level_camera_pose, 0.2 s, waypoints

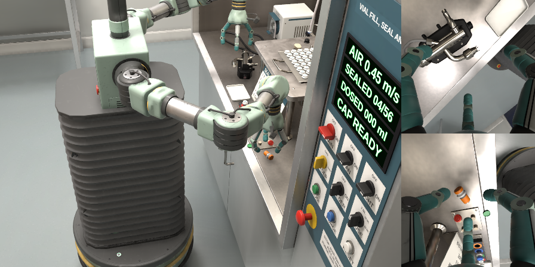R 243 1031 1241, 0 100 0, -86 0 52, 61, tips 0 -40 147, 31 18 146, -34 20 147. L 169 948 1833, -2 97 -24, -7 -24 -97, 121, tips 0 68 147, 59 -34 147, -59 -34 147. Base. Camera 1093, 1 62 78, 100 -1 0
R561758560500600500414500552061t500500500i500500500m500500500 L542737708498597476493476403121t500500500i500500500m500500500 B500500500

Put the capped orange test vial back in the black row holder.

R561757560496600506421493561042t500512500i491495501m511494500 Lt500500499i500501500
